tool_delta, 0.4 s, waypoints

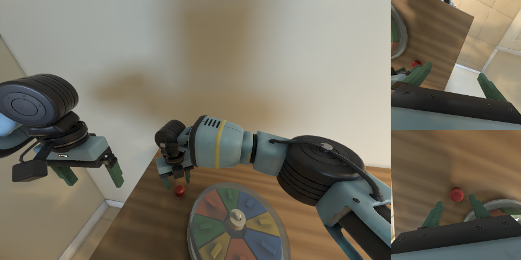R -64 412 302, 1 100 2, 93 -1 36, 62. L -248 277 208, -1 100 1, -100 -1 4, 110. Base. Camera 477, 0 53 85, 100 0 0

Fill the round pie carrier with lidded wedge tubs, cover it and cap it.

R501503538500500500500
